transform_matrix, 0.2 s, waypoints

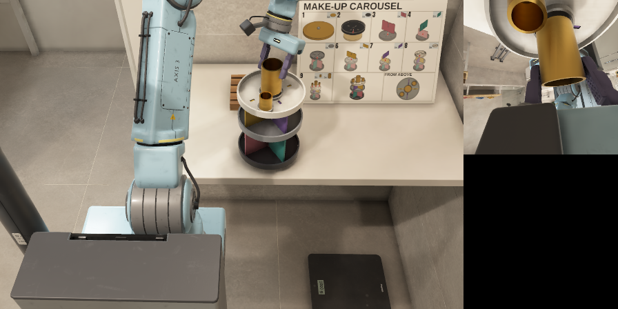R 461 -198 286, -37 28 -88, -61 -79 0, 51. Camera -460 -169 996, 66 4 -75, 3 -100 -3
matrix: 0.699 -0.611 -0.373 0.461 -0.542 -0.792 0.282 -0.198 -0.468 0.005 -0.884 0.286; gripper: 0.051

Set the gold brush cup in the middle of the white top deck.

matrix: 0.699 -0.611 -0.373 0.462 -0.542 -0.792 0.281 -0.197 -0.467 0.006 -0.884 0.276; gripper: 0.042
